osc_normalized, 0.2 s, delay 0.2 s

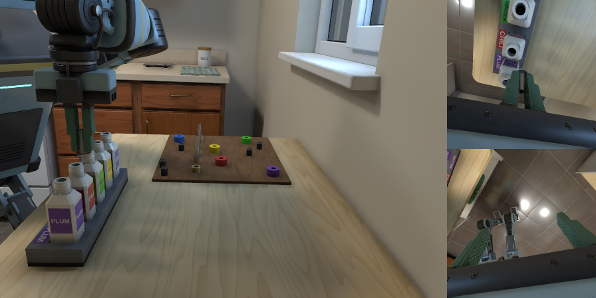R 358 -279 1041, 0 0 -100, 0 -100 0, 110. L 545 -10 965, -1 0 -100, 76 65 -1, 10. Base. Camera 1062 -317 1153, -56 76 -32, 80 60 4

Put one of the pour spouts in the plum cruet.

[0.000, 0.000, 0.000, 0.000, 0.000, 0.000, -1.00, 0.007, -0.053, -0.036, 0.000, 0.000, 0.000, 0.99, 0.000, 0.000, 0.000]
